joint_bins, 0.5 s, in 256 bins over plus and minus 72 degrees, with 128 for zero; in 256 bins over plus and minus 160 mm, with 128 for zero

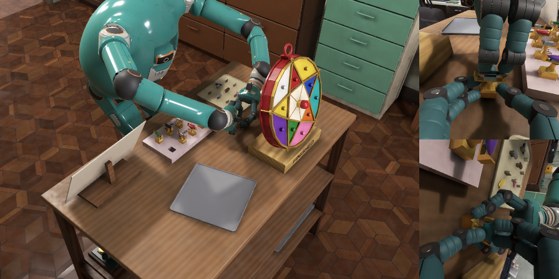R joints 116 72 -107 88 -11 50 72, 550 -124 46, -6 82 -57, -20 55 81, 8, tips 0 -13 130, 12 13 131, -12 12 131. L joints 87 41 -61 86 -70 36 -138, 552 -117 23, 5 -89 -45, -100 -5 0, 22, tips 0 20 145, 12 -19 146, -12 -19 146. Torso joints 365. Base. Camera 1063 -1255 1090, -35 64 -68, 87 50 2

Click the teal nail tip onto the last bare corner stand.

128 128 128 128 128 128 128 0 128 128 128 128 128 128 128 128 128 128 128 128 128 128 128 128 39 128 131 128 128 133 128 128 125 128 128 128 128 128
